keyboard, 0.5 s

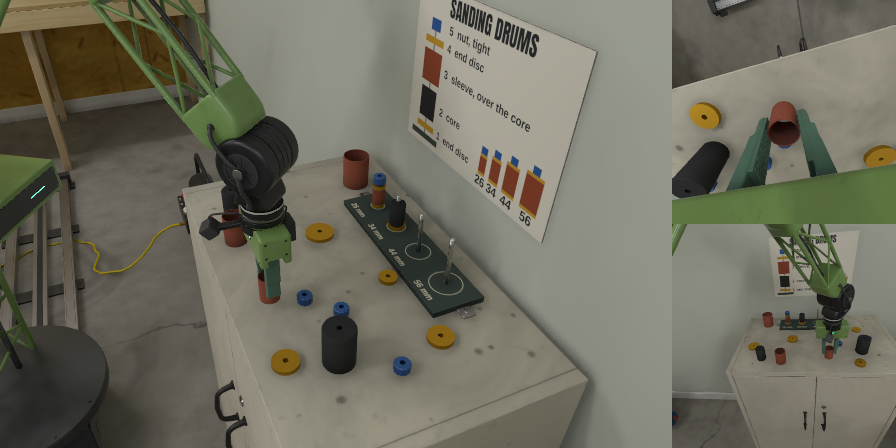R -103 612 664, 0 100 0, -40 0 92, 33. Base. Camera 656, 1 59 81, 100 -1 0

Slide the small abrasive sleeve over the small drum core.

> d54 r72 w50 x2
